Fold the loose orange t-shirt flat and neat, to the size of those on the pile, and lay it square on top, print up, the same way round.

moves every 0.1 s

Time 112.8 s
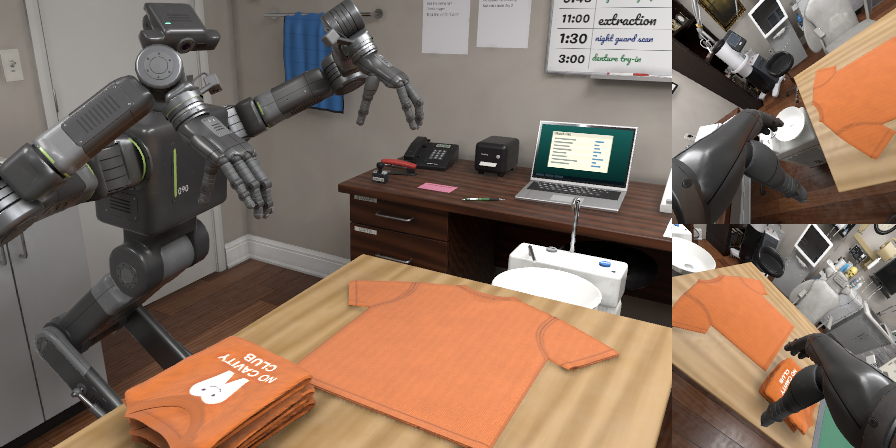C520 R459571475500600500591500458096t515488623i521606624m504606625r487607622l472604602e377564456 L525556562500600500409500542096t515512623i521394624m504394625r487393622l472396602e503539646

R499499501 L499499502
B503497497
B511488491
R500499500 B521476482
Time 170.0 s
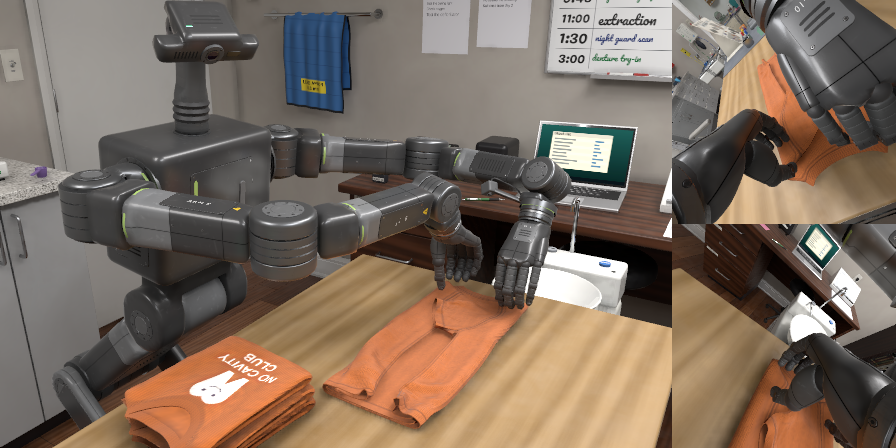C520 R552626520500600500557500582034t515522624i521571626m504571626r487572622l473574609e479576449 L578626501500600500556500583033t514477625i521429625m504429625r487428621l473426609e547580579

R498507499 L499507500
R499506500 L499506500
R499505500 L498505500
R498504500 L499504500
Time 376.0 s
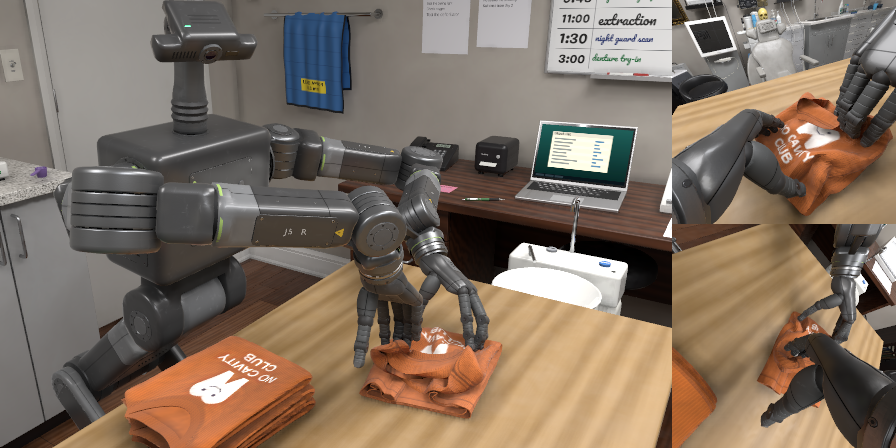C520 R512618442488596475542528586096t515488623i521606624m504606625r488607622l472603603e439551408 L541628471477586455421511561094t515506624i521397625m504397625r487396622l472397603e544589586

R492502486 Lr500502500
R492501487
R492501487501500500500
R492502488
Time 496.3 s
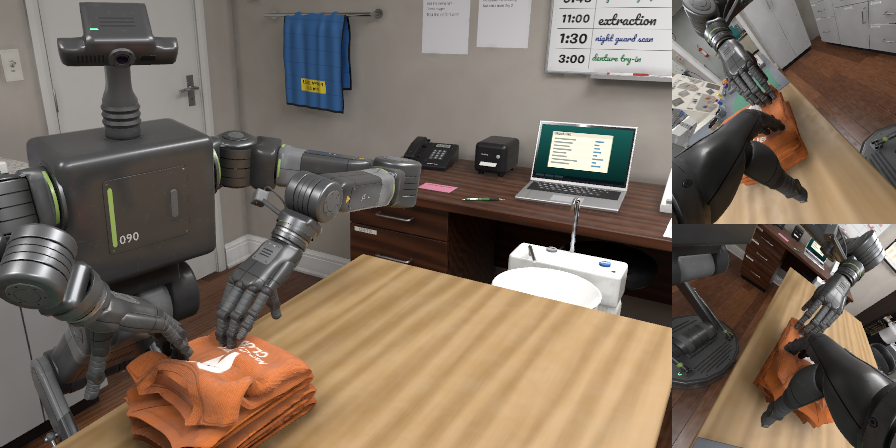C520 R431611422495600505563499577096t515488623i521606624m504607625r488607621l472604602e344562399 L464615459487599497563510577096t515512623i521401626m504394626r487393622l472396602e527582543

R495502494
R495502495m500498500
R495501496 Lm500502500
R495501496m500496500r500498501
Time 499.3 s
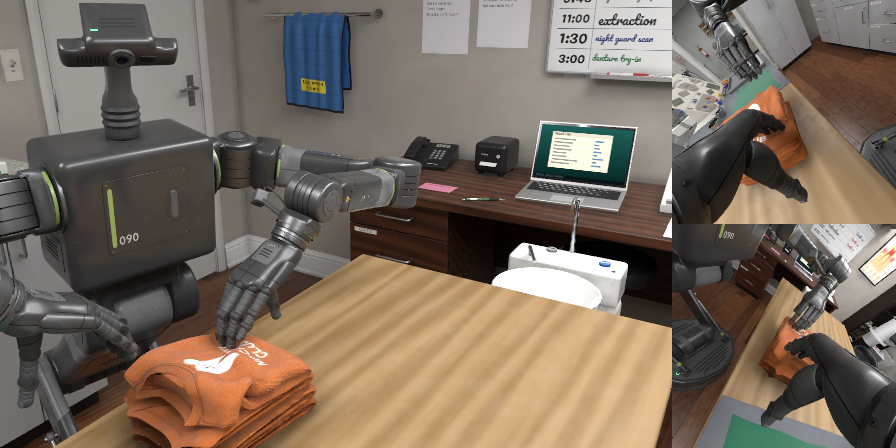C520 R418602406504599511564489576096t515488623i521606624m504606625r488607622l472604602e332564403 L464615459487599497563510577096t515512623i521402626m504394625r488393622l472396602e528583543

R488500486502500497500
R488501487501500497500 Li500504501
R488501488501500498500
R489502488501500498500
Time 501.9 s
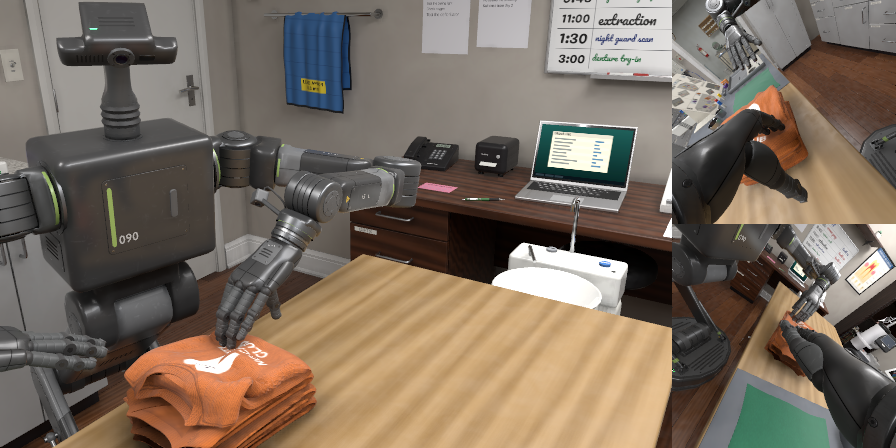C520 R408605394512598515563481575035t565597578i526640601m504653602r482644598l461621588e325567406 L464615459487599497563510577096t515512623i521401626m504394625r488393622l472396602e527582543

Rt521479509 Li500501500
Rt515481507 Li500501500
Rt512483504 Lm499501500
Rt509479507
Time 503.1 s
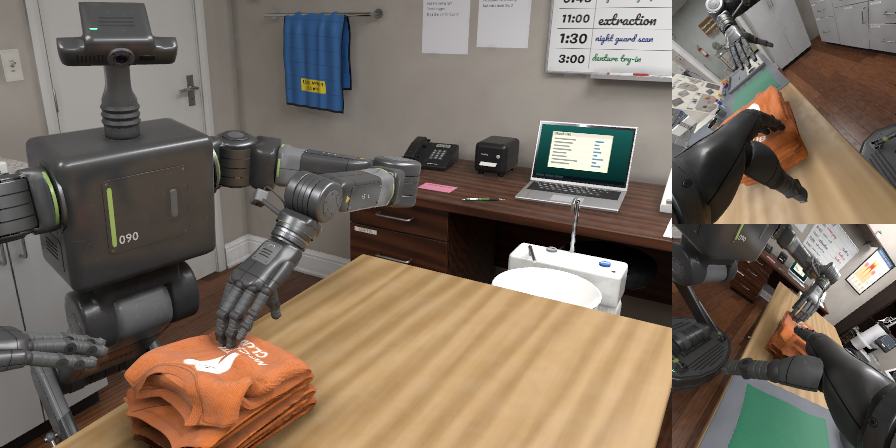C520 R408605394512598515563481576096t588511604i526641601m504654602r482645597l460622587e325567406 L464615459487599497563510577096t515512623i521401626m504394625r487393621l472396602e527582543

R500501501t490479504 Li500501500
R500504500t488480503
R500508499t488486504 Li500502501
R500509499t488492505 Li500503501
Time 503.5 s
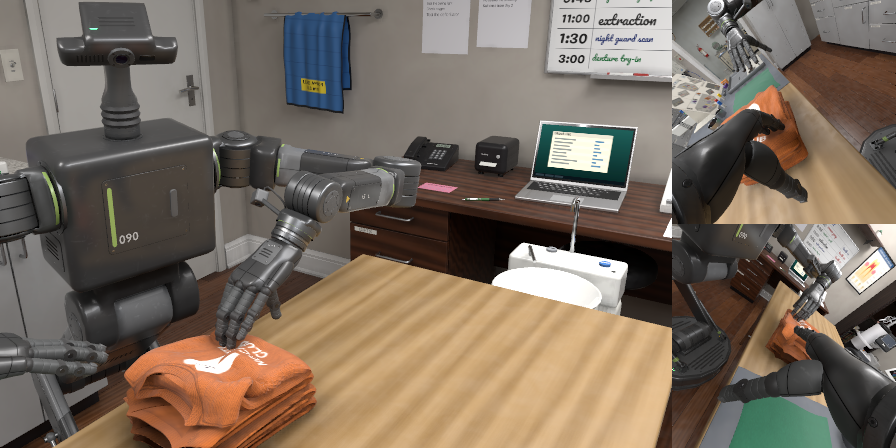C520 R408607393512598515563481575096t575490608i526641601m504654602r482645597l460622587e325568406 L464615459487599497563510577096t515512623i521401626m504394625r488393622l472396602e527582543

R500511499500500499500t490496505
R499512499t487498506
R499513498t485498506
R500513498t484499506
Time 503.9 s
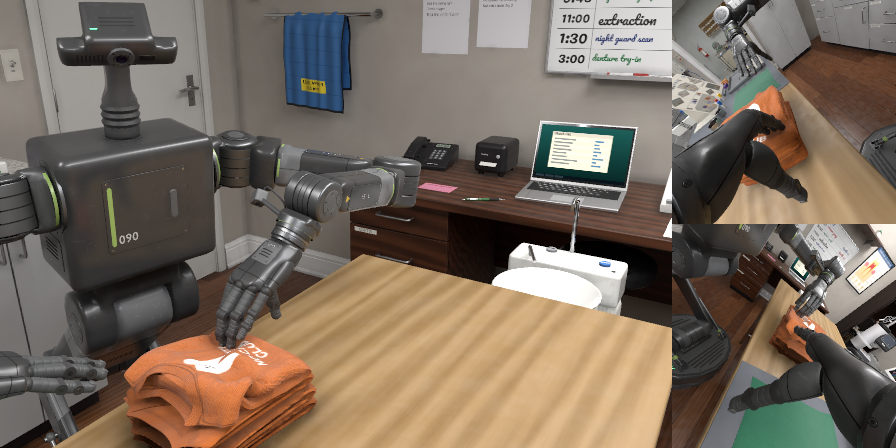C520 R408613392513598516563480575096t558487616i526641601m504654602r482645597l461621588e325569406 L464615459487599497563510577096t515512623i521402626m504394625r488393622l472396602e527582543

R500514498t482499505
R499514499t481500505
R499513499t479500504 Li501502500
R500512498500500499500t478501503
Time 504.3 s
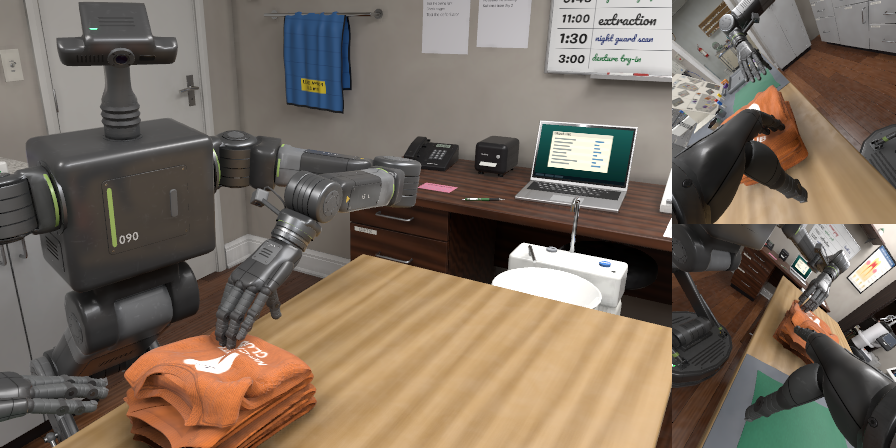C520 R407618391513598516562480575096t537486621i526641600m504654602r482645597l461622587e326570405 L464615459487599497563510577096t515512623i521402626m504394625r488393622l472396602e527582543

R500512498t480501502 Li500501500
R500511499t485501501
R500509499 Li500503501
R500507499
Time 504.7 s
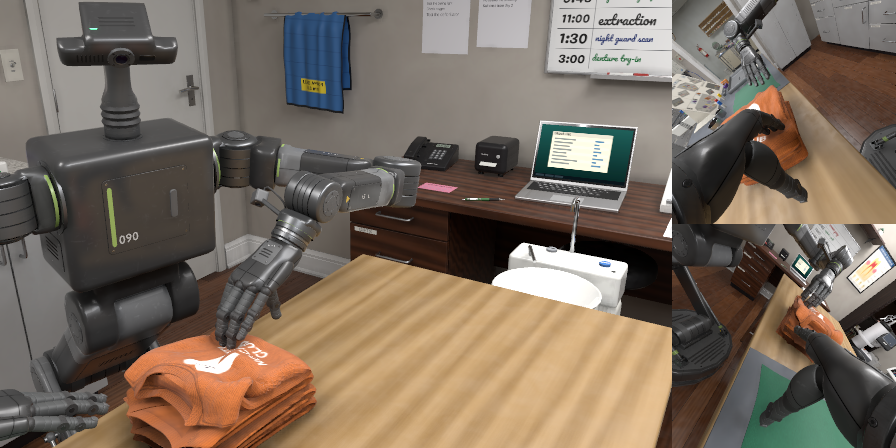C520 R407623390513598516562479575096t516487623i526641600m504654602r482645597l461622587e326572405 L464615459487599497563510577096t515512623i521401626m504394625r488393622l472396602e527582543

R500504500500500500500
R500502501 Li500504501
hold
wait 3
Li500503500
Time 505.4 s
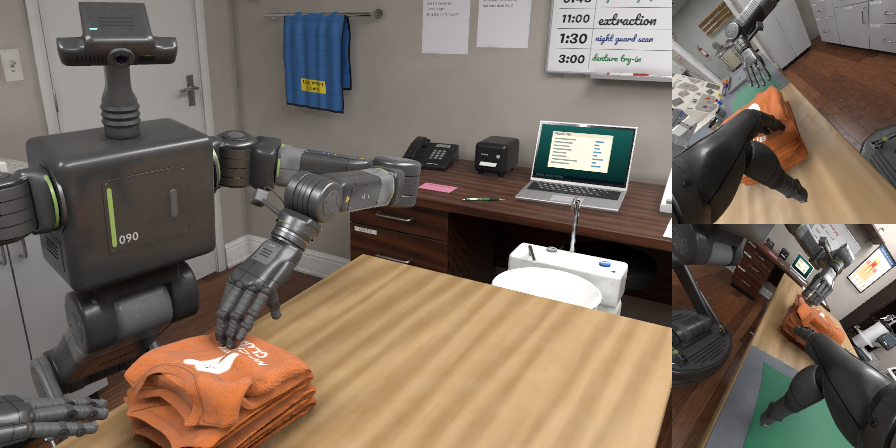C520 R407624390513598516562479575096t515488623i526641600m504654602r482645597l461622587e327572405 L464615459487599497563510577096t515512623i521402626m504394625r488393622l472396602e527582543

R501498501
hold
Li500503501
R500498502 Li500504501
Li500505501
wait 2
R500498501 L501501502i500505501
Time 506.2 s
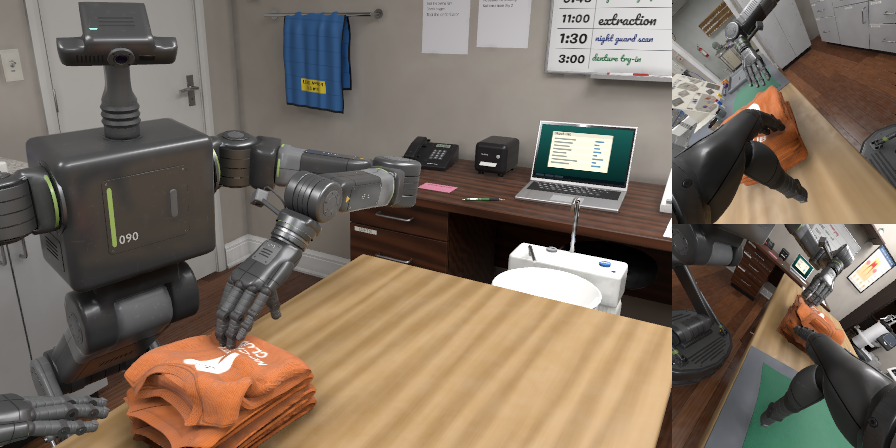C520 R407624390513598516562479575096t515488623i526641600m504654602r482645597l461622587e327572405 L464615459487599497563510577096t515512623i521403626m504394625r488393622l472396602e527582543

R500492501e500500501 L501496502e497504498
R500483501e500499502 L500487502501500499500e494503498
R500475502e500496503 L500478502i500504501e491498498
R500471502e501494503 L500471502i500498500e491491498
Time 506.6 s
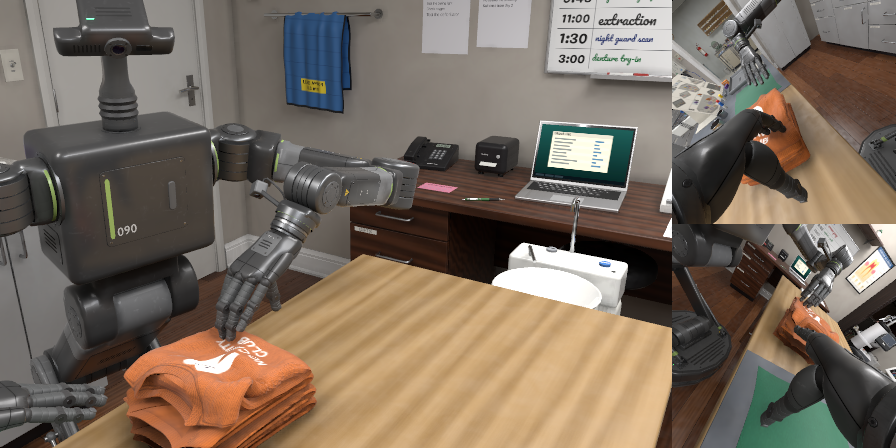C520 R407618390514598516562479575096t515488623i526641600m504654602r482645597l461622587e326571406 L464610459488599498563509577096t515512623i521407627m504394626r488393622l472396602e526583542

R500471502e502492503 L500471501i500490498m500499500e492488498
R500475501500500500500e502491503 L500475501i500488497e493487499
R501478501e503491503 L500478501e493488499
R500478501e503491503 L500479501i500495499e493488500
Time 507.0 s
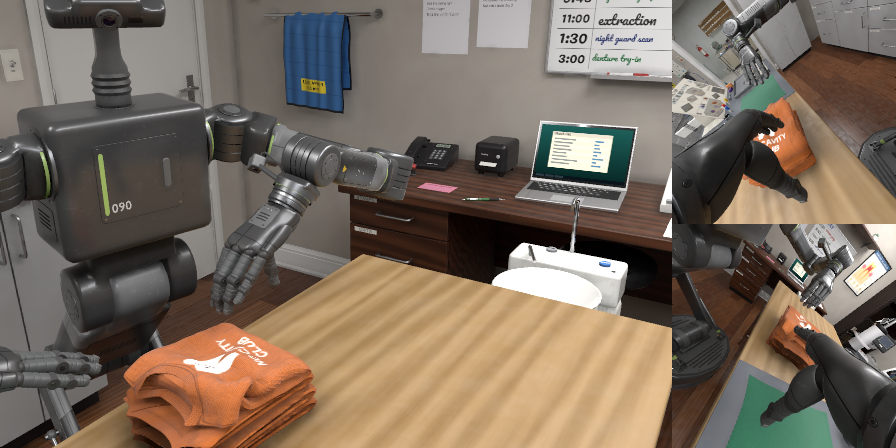C520 R407608390514598516562479575096t515488623i526641600m504654602r482645597l461622587e327568407 L464600459488599498563509577096t515512623i521396625m504394626r488393622l472396602e522578542

R500478501e503491503 L501479501e493487500
R500479501e505493503 L500479501e493488499
R501483501e505496503 L500482501e492491500
R501489501e506502504 L500489501e493496500
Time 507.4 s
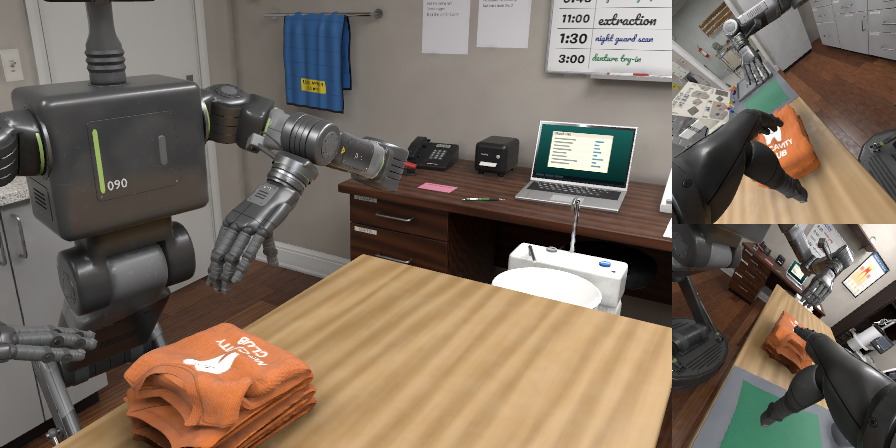C520 R407600390514598516562479575096t515488623i526641600m504654602r482645597l461622587e329565408 L464592459488599498563509577096t515512623i521394624m504394626r488393622l472396602e519573542

Re505506503 Le495501500
hold
hold
hold
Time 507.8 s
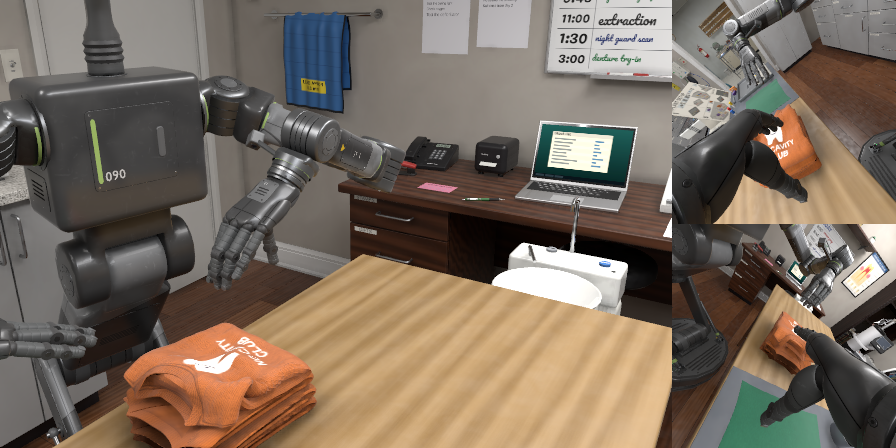C520 R407599390514598516562479575096t515488623i526641600m504654602r482645597l461622587e330567409 L464591459488599499563509577096t515512623i521394624m504394626r488393622l472396602e518573542

hold
R502495505499500501500t518512503l499501498 L502500499
R504492508498500502500t549541496 L504502497
R506490511497500502500t559571478 L506503495
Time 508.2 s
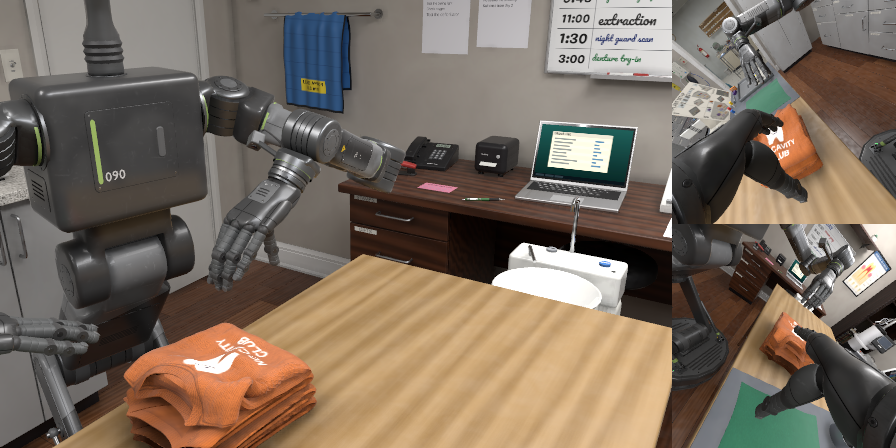C520 R408598391512598515562481576096t536499625i526641600m504654602r482645597l461622587e330566409 L465591458488599499563509577096t515512623i521394624m504394626r488393622l472396602e518574542

R507489512497500502500t537589458 L507504495
R508487513497500503500t494581454 L507504494
R509487514496500503500 L507505494
R510487515496499503500t483520488 L507506493500500500500
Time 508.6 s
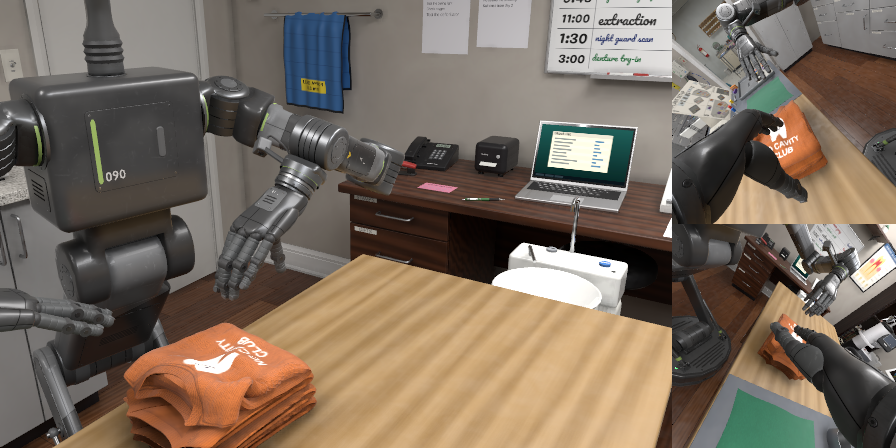C520 R411594395508599510563487576035t565597578i526641600m504654602r482645597l460621587e331565408 L468594455488599499563509577096t515512623i521394624m504394626r488393622l472396602e517574541

R510487516496499503500t493506497 L507507494
R511488517496500504500t496502499l500502497 L506508494
R512489518495500504500t496502500 L506509495
R513489519495500504500t498501499 L505509495
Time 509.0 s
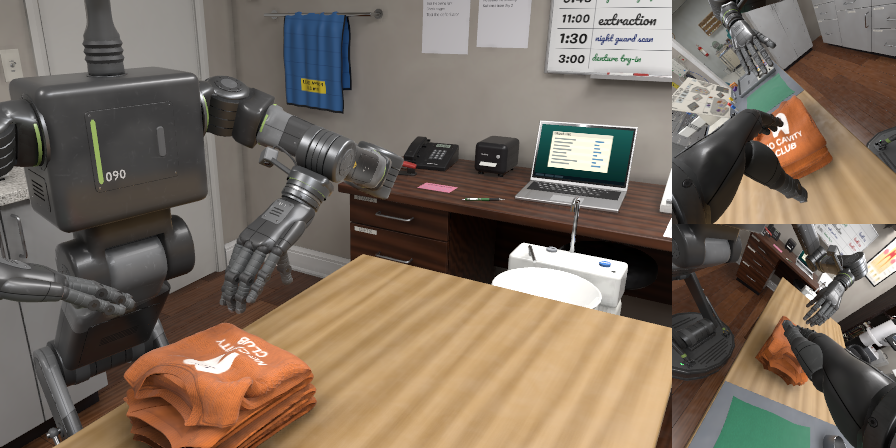C520 R415590401503600504563495577029t556603575i526641600m504654602r482645597l460621587e334564407 L470597452488599499563509577096t515512623i521394624m504394626r488393622l472396602e517576539

R513490519495500504500 L505509496500500500500
R513492519495500504500 L504510497
R513493520494500504500 L503511498
R513493520494500505500 L503512499
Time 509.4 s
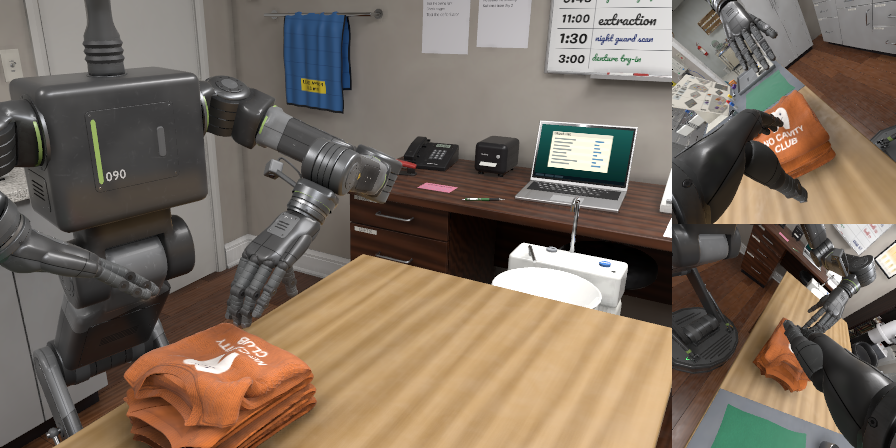C520 R420587408497600497563504577029t556604574i526641600m504654602r482645597l461621587e339563405 L472602450488599499563508577096t515512623i521394624m504394626r488393622l472396602e516578539

R514493519494500505500 L503512499
R514494518495500504500 L502512499
R514495518495500504500 L501512500
R513496518495500504500 L501512500
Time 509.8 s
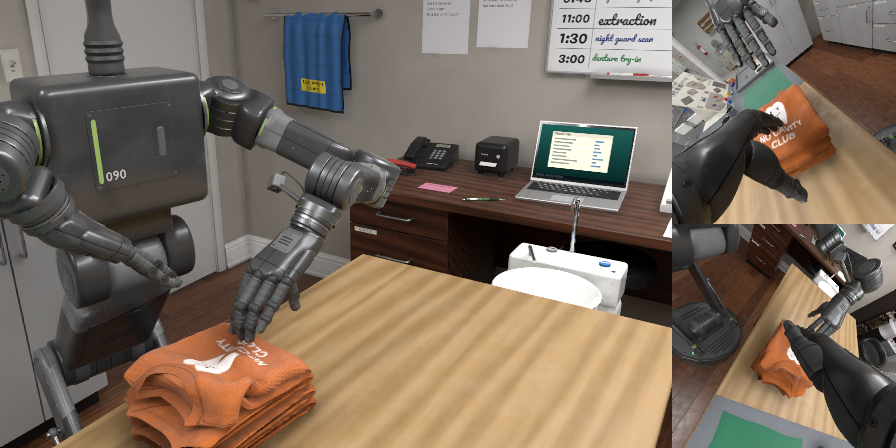C520 R426585415491599489563514577029t556604574i526641600m504654602r482645597l461621587e347563403 L473607449488599499563509577096t515512623i521394624m504394626r488393622l472396602e515580539

R512496517495500504500 L501511501
R511497515496500503500e517494497 L500509501
R511497514496500503500 L499508502
R510498513496500502500 L499507501
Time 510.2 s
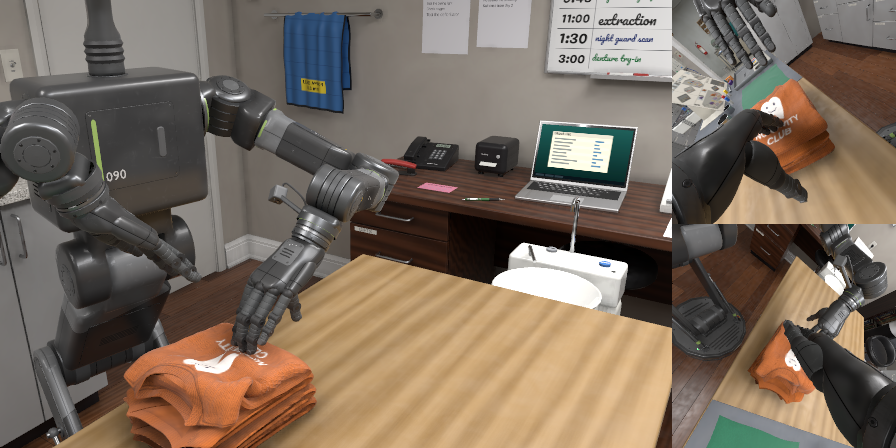C520 R430584420486597483562522576029t556604574i526642600m504654602r482645597l461621587e355561402 L473611449488599499563509577096t515512623i521394624m504394626r488393622l472396602e514582540

R508499511497500502500 L500506501
R504499507 L500504501
hold
Ri500501499
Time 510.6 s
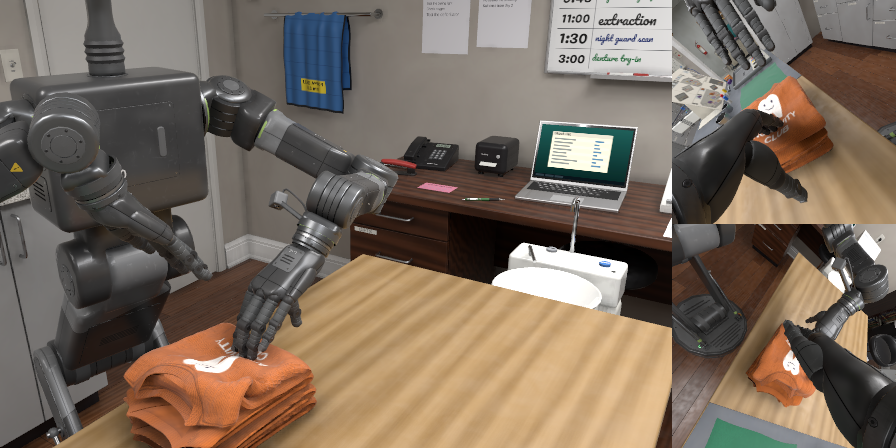C520 R433584423484597480561525575029t556604574i526642599m504654602r482645597l461622587e359561401 L473614449488599499563509577096t515512623i521394624m504393626r488393622l472396602e514583540

hold
hold
Ri500501498
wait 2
R499500501i500500499
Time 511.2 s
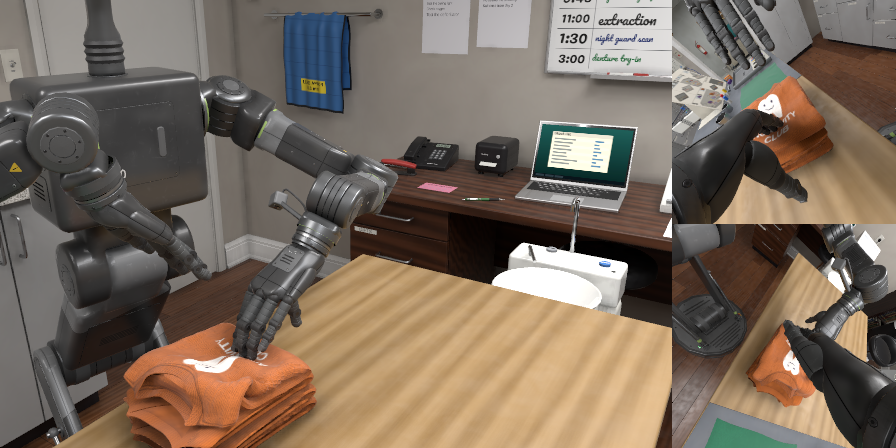C520 R432584423484597481561525575029t556604574i526641601m504654602r482645597l461622587e359561401 L473614449488599499563509577096t515512623i521394624m504393626r488393622l472396602e514583540

hold
Ri500501499
Ri501504495
hold
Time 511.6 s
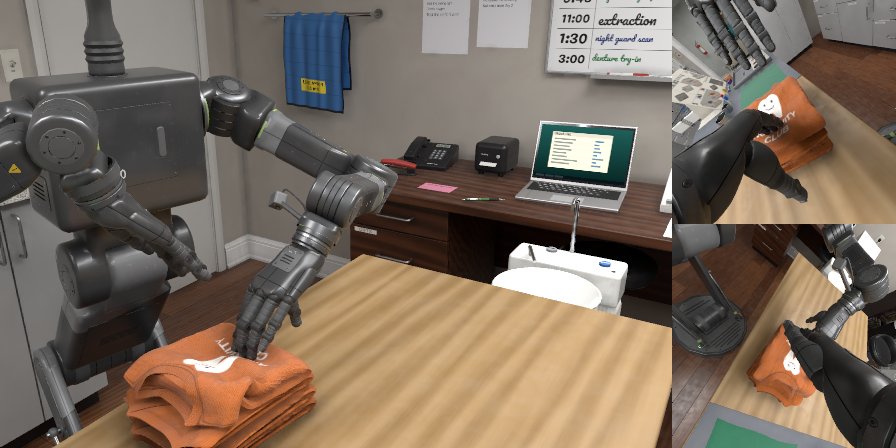C520 R432584423484597481561525575028t556604574i526641601m504654602r482645597l460622587e358561401 L473614449488599499563509577096t515512623i521394624m504393626r488393622l472396602e514583540

hold
L499500501
L499501501
L499501501
L500501501
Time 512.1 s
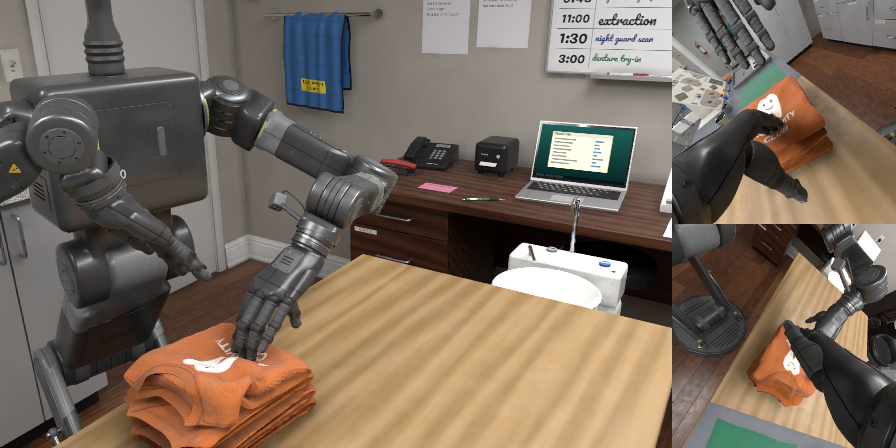C520 R432584423484597481561525575028t556604574i526640601m504654602r482645597l460622587e358561401 L473614449488599499563509577096t515512623i521394624m504393626r488393622l472396602e514583540

L499501501
L500502501
L500501502
Rl500501498 L501501503
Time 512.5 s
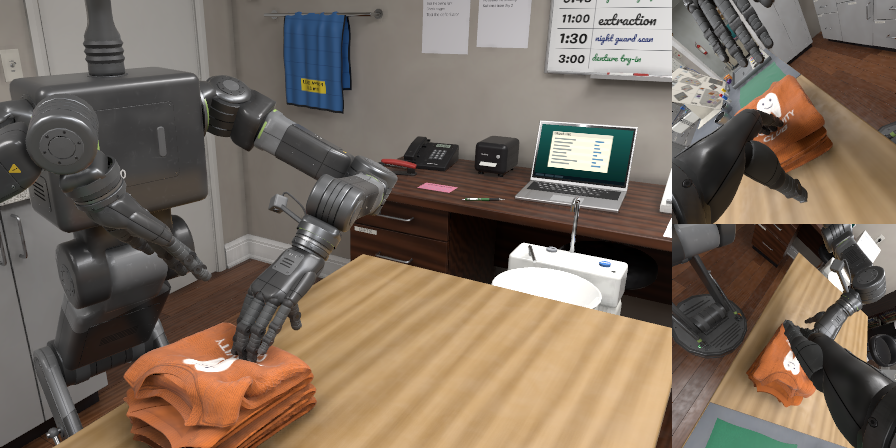C520 R432584423484597481561525575028t556604574i526640601m504654602r482645597l460622586e358561401 L473615449488599499563509577096t515512623i521394624m504393626r488393622l472396602e513583541

L502501504
L503501505m500501499
Rl499502497 L504501506
L505501507
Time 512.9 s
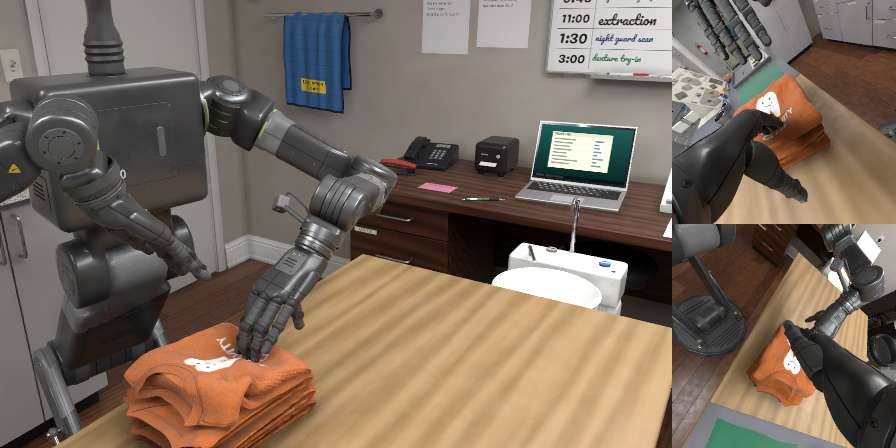C520 R432584423484597481561525575028t556604574i526640601m504654602r482645597l461621588e358561401 L474615451487599499563509577096t515512623i521394624m504392624r488393622l472396602e514584542

L505501508m500503501
L505500508
L504501507
L505501507m501505501
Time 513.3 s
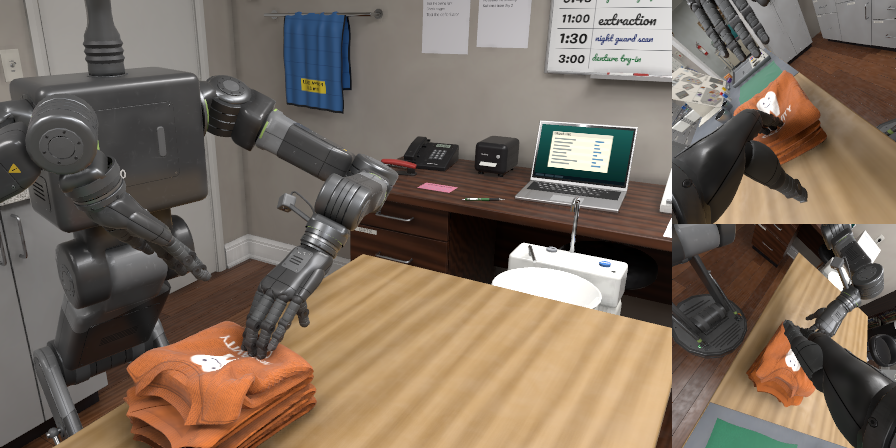C520 R432584423484597481561525575028t556604574i526640601m504654602r482645597l460621588e358561401 L476616453487599498563509577096t515512623i521394624m504391625r488393622l472396602e514584545

L505501507i500501500
L505501508m500506501
L505501508m500506502
L505502507m500507502
